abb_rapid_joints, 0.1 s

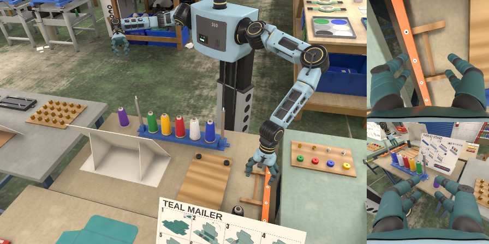R joints -40 62 50 83 134 -92 3, 364 -477 342, 43 81 -40, 88 -47 0, 28, tips 18 -22 131, 19 22 131, -19 22 131, -19 -22 131. L joints 53 88 -92 93 -99 41 -63, 378 521 89, 18 4 -98, 29 -96 1, 75, tips 19 46 131, 19 -45 131, -19 -46 131, -19 45 131. Torso joints 832. Base. Camera 1031 845 968, -49 -59 -64, -73 68 -7
T_ROB_R: MoveAbsJ [-39.6,61.6,50.1,82.7,134.1,-91.7,3.0], vmax, fine, tool0;
T_ROB_R: g_MoveTo 27.9;
T_ROB_R: Set_thumb [18.3,-21.9,131.4];
T_ROB_R: Set_index [18.6,22.2,131.0];
T_ROB_R: Set_middle [-18.6,21.9,130.9];
T_ROB_R: Set_ring [-18.6,-22.3,130.9];
T_ROB_L: MoveAbsJ [53.1,88.2,-92.1,93.0,-99.2,40.9,-63.2], vmax, fine, tool0;
T_ROB_L: g_MoveTo 74.6;
T_ROB_L: Set_thumb [18.8,45.6,131.4];
T_ROB_L: Set_index [18.6,-45.2,131.2];
T_ROB_L: Set_middle [-18.6,-45.5,131.0];
T_ROB_L: Set_ring [-18.6,45.4,131.1];
Set_torso [832.0];
Set_base [0.0,0.0,0.0];

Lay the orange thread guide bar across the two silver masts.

T_ROB_R: g_MoveTo 27.6;
T_ROB_R: Set_index [18.6,22.3,131.0];
T_ROB_R: Set_middle [-18.6,22.5,130.9];
T_ROB_R: Set_ring [-18.6,-22.6,130.9];
T_ROB_L: MoveAbsJ [54.3,84.1,-90.7,85.6,-93.0,50.1,-61.6], vmax, fine, tool0;
T_ROB_L: g_MoveTo 74.8;
T_ROB_L: Set_thumb [18.8,45.1,131.3];
T_ROB_L: Set_index [18.6,-45.1,131.1];
T_ROB_L: Set_middle [-18.6,-45.5,130.6];
T_ROB_L: Set_ring [-18.6,45.5,130.7];
Set_base [0.0,-0.1,0.0];
